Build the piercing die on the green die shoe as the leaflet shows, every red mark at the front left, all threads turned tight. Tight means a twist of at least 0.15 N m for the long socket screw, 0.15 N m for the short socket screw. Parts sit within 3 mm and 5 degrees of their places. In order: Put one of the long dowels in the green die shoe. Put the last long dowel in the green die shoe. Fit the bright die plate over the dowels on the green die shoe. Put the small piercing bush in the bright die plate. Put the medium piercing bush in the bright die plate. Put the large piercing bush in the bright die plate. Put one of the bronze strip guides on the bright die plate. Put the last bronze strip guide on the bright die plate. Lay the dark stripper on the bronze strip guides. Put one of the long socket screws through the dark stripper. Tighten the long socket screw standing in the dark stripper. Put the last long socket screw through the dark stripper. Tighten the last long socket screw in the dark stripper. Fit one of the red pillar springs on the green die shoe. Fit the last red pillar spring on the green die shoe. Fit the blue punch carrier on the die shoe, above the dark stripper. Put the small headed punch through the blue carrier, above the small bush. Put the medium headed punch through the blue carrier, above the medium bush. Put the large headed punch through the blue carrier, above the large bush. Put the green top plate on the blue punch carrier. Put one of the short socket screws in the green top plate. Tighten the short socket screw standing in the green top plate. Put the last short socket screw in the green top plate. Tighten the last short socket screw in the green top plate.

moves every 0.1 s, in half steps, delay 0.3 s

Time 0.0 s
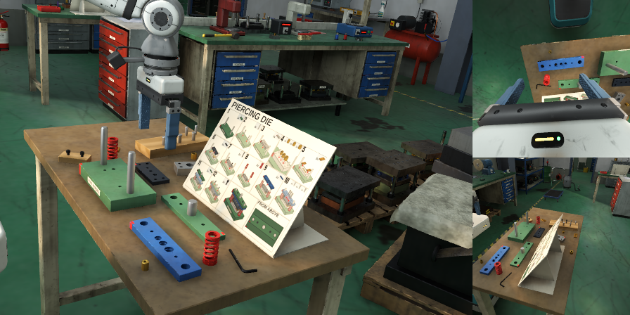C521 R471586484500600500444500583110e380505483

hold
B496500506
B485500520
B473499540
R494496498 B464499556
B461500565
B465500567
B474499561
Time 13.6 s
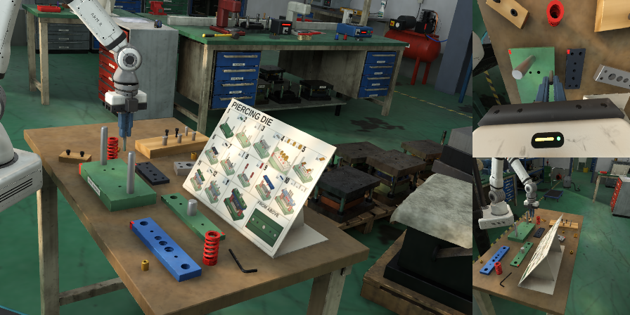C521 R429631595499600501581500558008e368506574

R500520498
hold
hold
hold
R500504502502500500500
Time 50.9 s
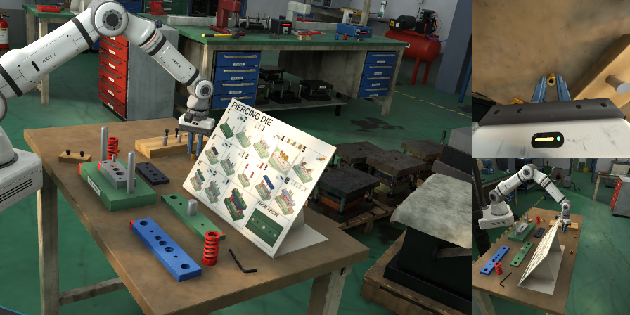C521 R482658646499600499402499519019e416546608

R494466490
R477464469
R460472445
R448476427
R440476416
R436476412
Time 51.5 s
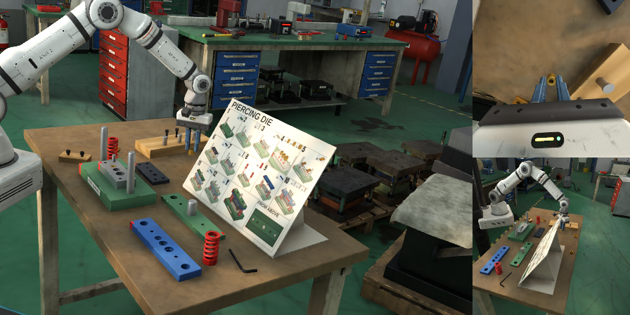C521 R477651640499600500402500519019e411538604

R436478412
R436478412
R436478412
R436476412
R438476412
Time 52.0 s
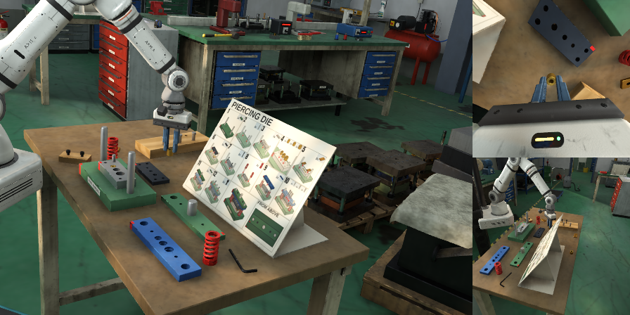C521 R459645614500600500402500519019e398522590

R438478412
R438478412498500500500
R436478412
R438480416
R448490429
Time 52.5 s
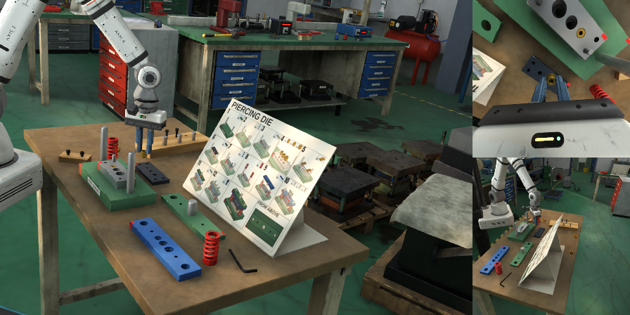C521 R443639593500600500402500519019e383511577

R462504443
R479520467
R494526490
R500518500
R500506500
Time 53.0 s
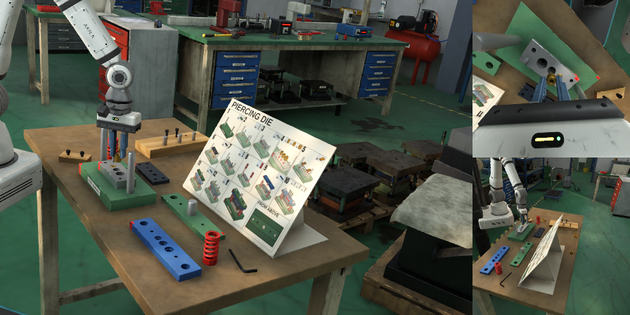C521 R431639576500600499402500519019e373507570

hold
hold
R502506500
R502510500
R502510500
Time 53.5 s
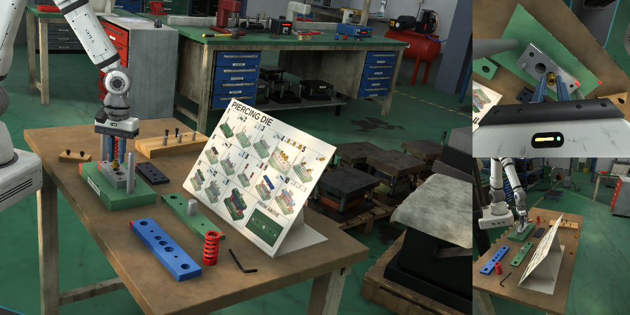C521 R431641576500600499402500519019e375508570

R502508500
R500510500
R500512500
R500516500
R500516500
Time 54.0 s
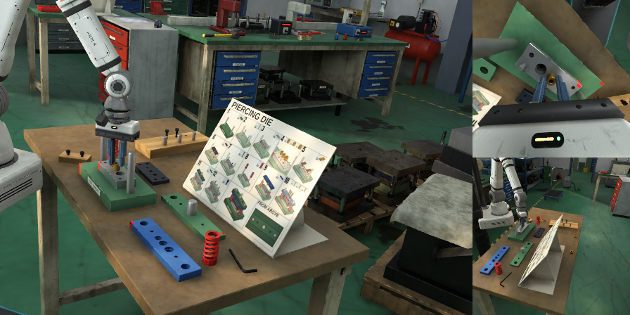C521 R431643576500600499402500519019e378509571

R500510500
R500504500
hold
hold
R500500500500500498512
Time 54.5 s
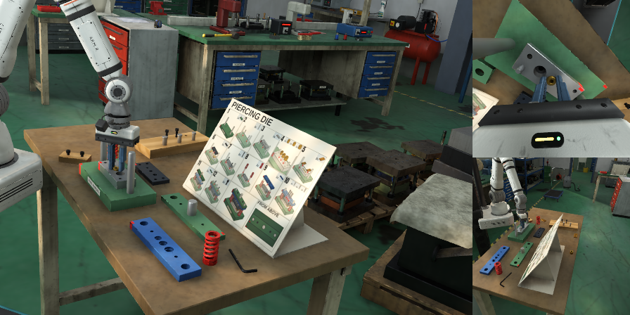C521 R431647576499600499402500519019e381510571

hold
hold
hold
hold
hold
R500494500
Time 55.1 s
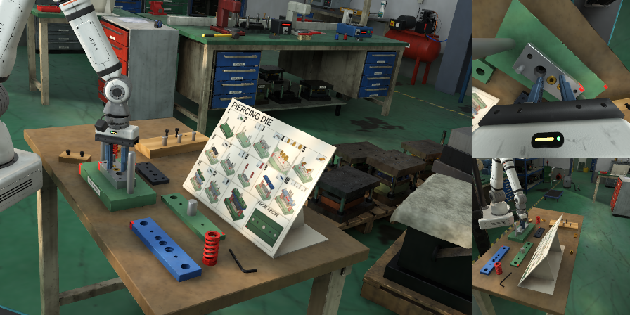C521 R431647576500600499402501519030e380510571

R500482500
R500470500
R500462500
R500462500
R500470500
R500482500
hold
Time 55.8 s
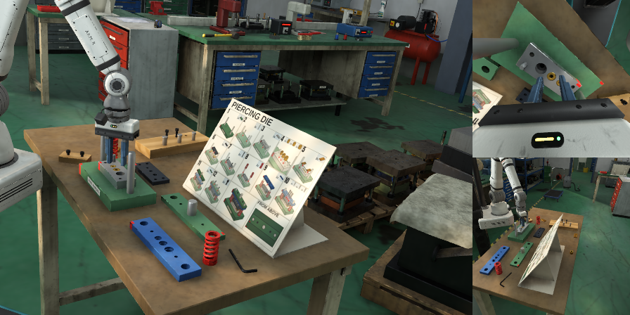C521 R431640576501600499402501519031e373507570

hold
hold
R500496500
R500484500e500486500
R500470500e502468500
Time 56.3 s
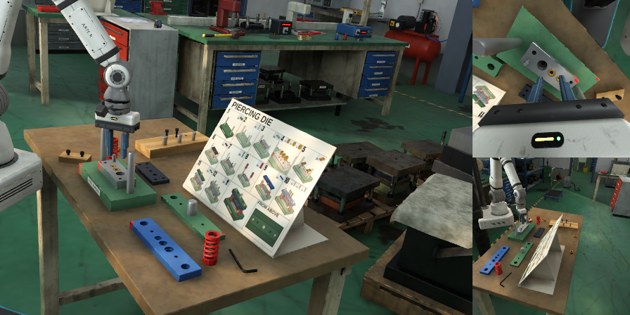C521 R431637576500600499402501519031e371507570

R500456500e500458500
R500448500e492456498
R500450500e494458498
R500456500e498458500
R500458500e502458500
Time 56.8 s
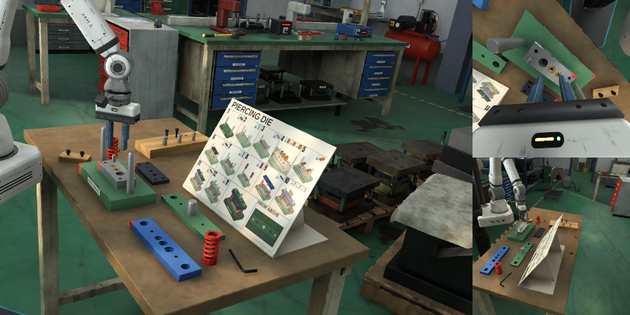C521 R431627576500600499402501519031e370499570

R500458500e502458500
R500460500e502458500
R500460500e502460500
R500466500e508460500
R500480500e512472500
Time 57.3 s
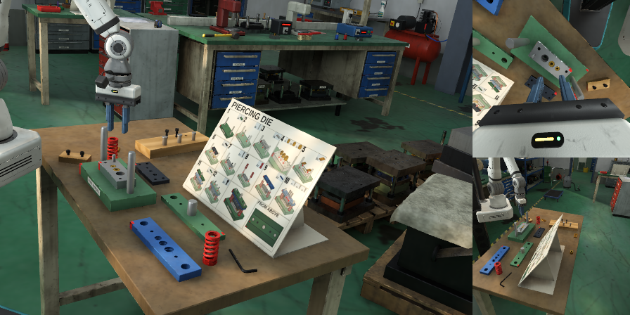C521 R431616576500600499402501519031e370487570

hold
hold
hold
hold
hold
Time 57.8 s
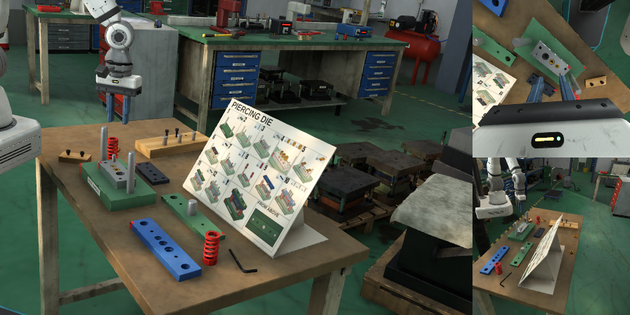C521 R431611576500600499402500519031e371481570

B501500497
B503500489
B507500476
R500500500 B511500460
B514500445
R500500500 B517500431
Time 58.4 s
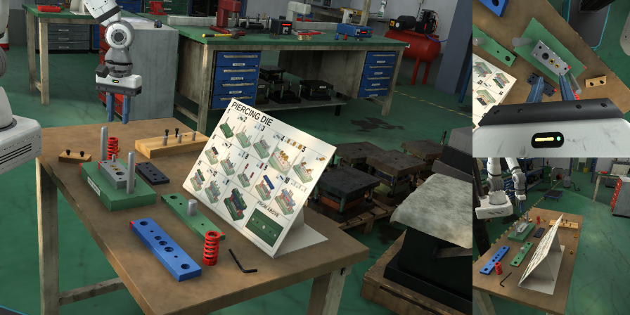C521 R432611576500600499402501521031e372481571

B520499417
R502500498 B522498405
B523499397
R498500498 B524498390
B525496387
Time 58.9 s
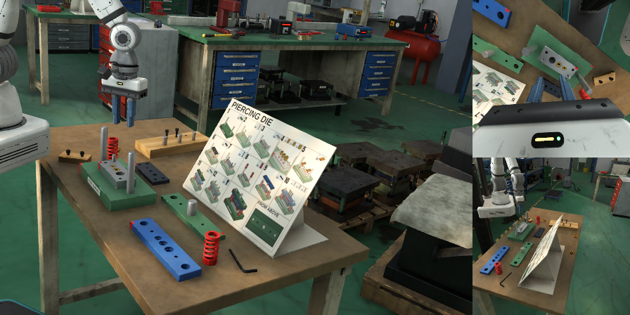C521 R439611568500600499407500538031e378481573

B523498390
B520500392
B521495401
B521493413
R512506500502500502500 B515498430
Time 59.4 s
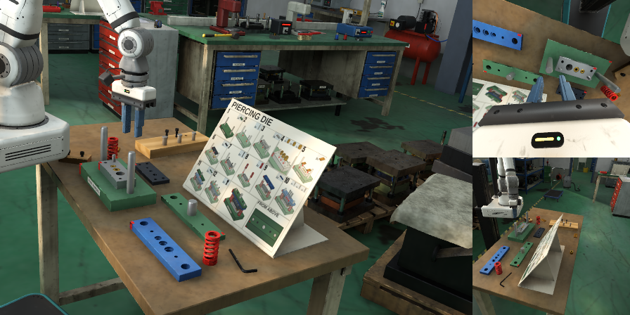C521 R443612552499600499421500561031e387481573

B513497437
B512493457
B507495472
R502500502
hold
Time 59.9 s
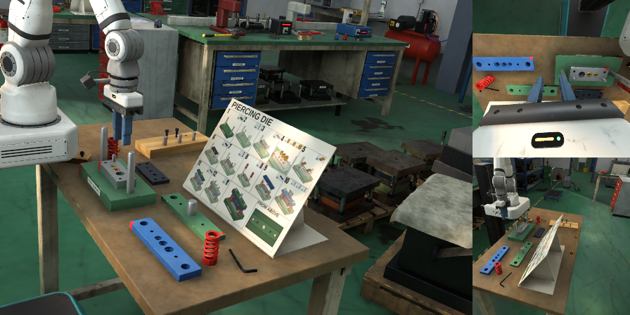C521 R442611537500600500438500578031e393481571

hold
hold
hold
hold
hold
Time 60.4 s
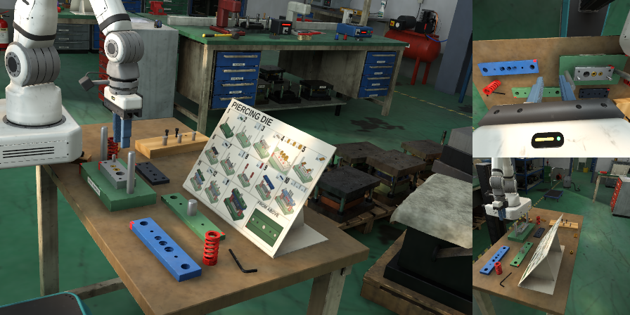C521 R443611535500600500440500580031e394481571

hold
hold
hold
R502482502500500500511 B500500500
R508466506
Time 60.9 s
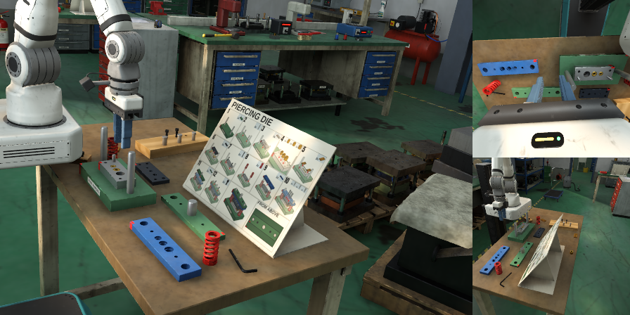C521 R443611535500600500440500580031e394481571

R527466525500498500500
R551474541500496502500
R570480556498492504500
R578480564498490502500
R580478566498490502500
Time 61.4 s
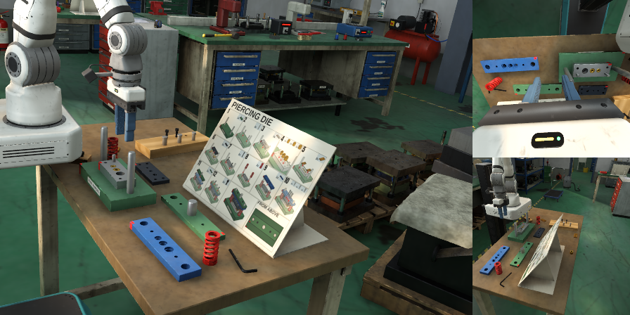C521 R449605540499600500439500579042e392480574

R582478566498490502500
R584480566498490504500
R582480566498490504500
R582478566498488502500
R582478566498486502500
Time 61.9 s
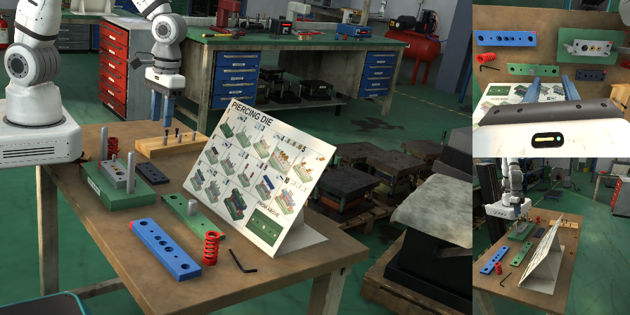C521 R468600556497600497432500574042e402483578

R582480566496486504500
R582480566496488504500
R580480566498488502500
R580478564498486502500
R580478564496486502500
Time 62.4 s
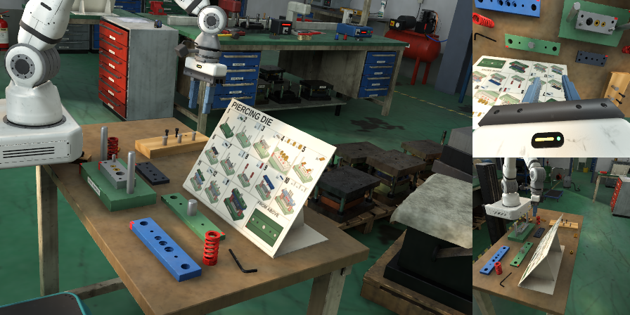C521 R491594574493599492424500565042e416488584

R582480566496488502500
R582480566496488502500
R582480566496488502500
R582488566496488502500
R580502564496490502500
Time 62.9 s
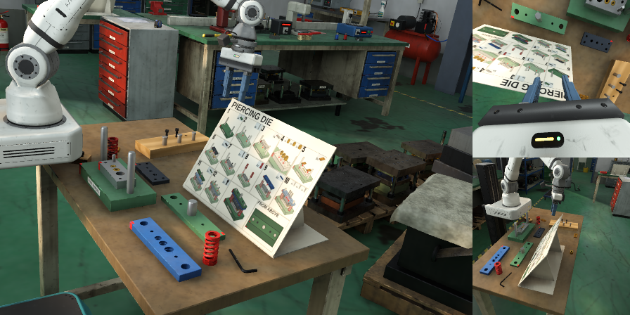C521 R513588591492599488417500556042e433498592

R572530558498490502500
R563558548498490502500
R541584531498492500500
R522600517498496500500
R508606504
